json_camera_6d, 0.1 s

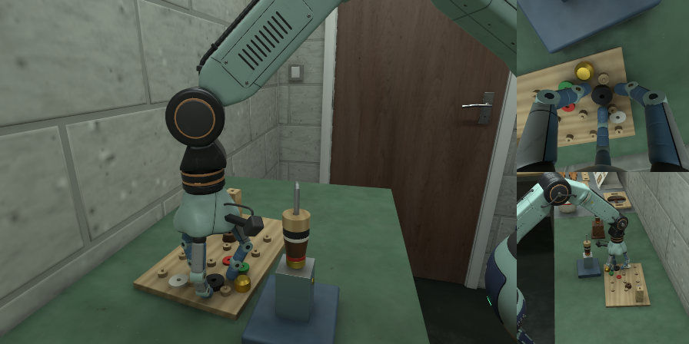R -71 166 484, 4 95 30, -93 14 -33, 41, tips 0 -29 146, 24 14 147, -24 14 146. Base. Camera 1190, -2 -95 -30
{"arm": {"position": [-0.071, 0.166, 0.484], "rotation": [0.359, 0.271, -0.893, -0.933, 0.141, -0.332], "gripper": 0.041, "thumb": [0.000, -0.029, 0.146], "index": [0.024, 0.014, 0.147], "middle": [-0.024, 0.014, 0.146]}, "base": [0.000, 0.000, 0.000]}

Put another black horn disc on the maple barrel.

{"arm": {"position": [-0.071, 0.165, 0.484], "rotation": [0.359, 0.272, -0.893, -0.933, 0.140, -0.333], "gripper": 0.039, "thumb": [0.000, -0.026, 0.146], "index": [0.022, 0.013, 0.147], "middle": [-0.022, 0.013, 0.146]}, "base": [0.000, 0.000, 0.000]}
